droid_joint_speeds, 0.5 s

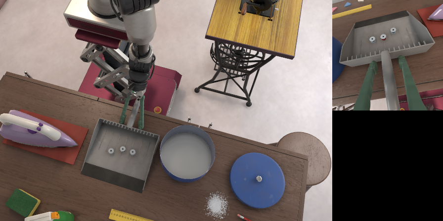R joints 48 54 0 136 -145 47 10, 259 -410 26, 0 -64 -77, -100 0 0, 60. Torso joints 299. Camera 490 -718 1038, -11 36 -92, 96 29 0

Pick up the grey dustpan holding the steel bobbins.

[-0.03, -0.10, 0.01, 0.08, 0.05, -0.02, -0.01, 0.37, 0.000]
